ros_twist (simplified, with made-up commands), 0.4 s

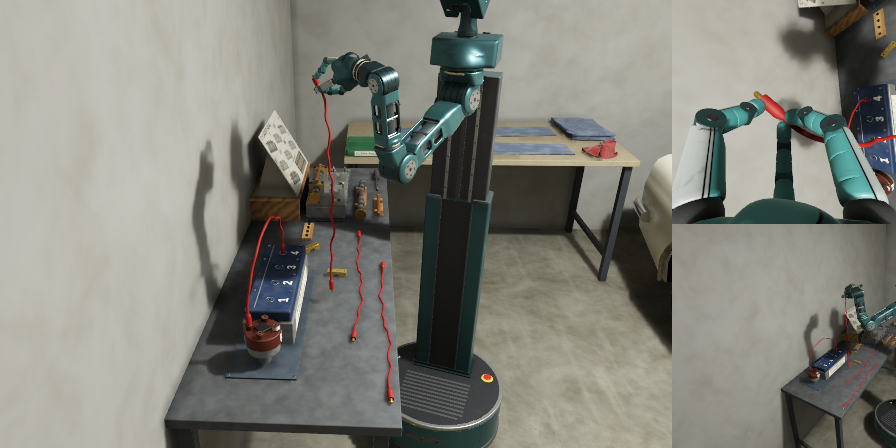R 351 -354 702, -29 -83 -47, 41 34 -85, 20, tips 0 -34 154, 9 5 150, -9 5 150. Base. Camera 1849 287 1069, -83 -33 -44, -37 93 -1

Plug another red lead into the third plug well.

twist: {linear: {x: 0.000, y: 0.000, z: 0.000}, angular: {x: 0.00, y: 0.00, z: 0.00}}
gripper: {position: 0.014}
thumb: {thumb_x: 0.000, thumb_y: 0.013, thumb_z: -0.002}
index: {index_x: 0.000, index_y: 0.000, index_z: 0.000}
middle: {middle_x: 0.000, middle_y: 0.000, middle_z: 0.000}
cmd_vel: {linear: {x: 0.000, y: 0.000}, angular: {z: 0.000}}
